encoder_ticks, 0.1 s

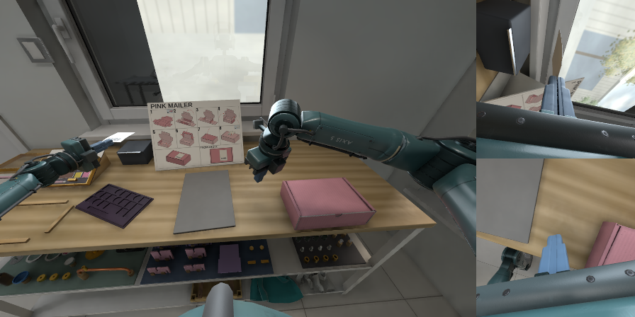R joints 88 38 -78 110 -99 89 42, 465 -101 886, 24 14 -96, 49 -87 0, 0. L joints 56 55 -53 55 -17 27 -5, 702 445 900, 93 -37 -4, 4 -2 100, 0. Torso joints 260. Base. Camera 117 -8 1205, 81 -7 -57, -9 -100 0
3047,2479,1162,3300,927,3060,2528,0,2683,2678,1445,2677,1858,2358,1990,0,260,0,0,2048

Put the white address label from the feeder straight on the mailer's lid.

3047,2479,1162,3300,927,3060,2529,0,2682,2678,1446,2677,1859,2359,1989,0,260,0,0,2048
